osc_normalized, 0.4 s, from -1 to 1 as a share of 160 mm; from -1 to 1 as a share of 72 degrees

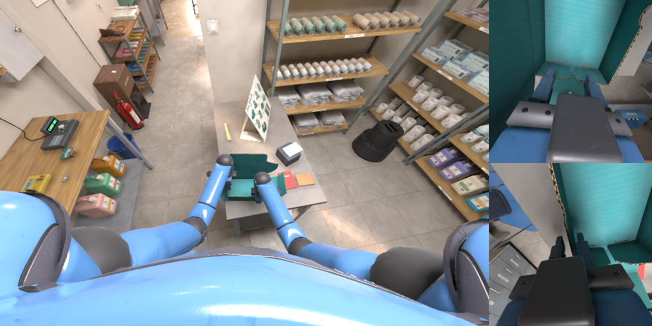R 430 -57 47, -2 0 -100, 100 4 -2, 26. L 502 116 82, 1 0 -100, -100 -3 -1, 59. Base. Camera 98 3 929, 54 3 -84, 6 -100 0

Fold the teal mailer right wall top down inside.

[0.087, -0.211, 0.366, 0.002, 0.000, 0.004, -0.45, 0.000, 0.000, 0.000, 0.000, 0.000, 0.000, -0.26, 0.000, 0.000, 0.000]
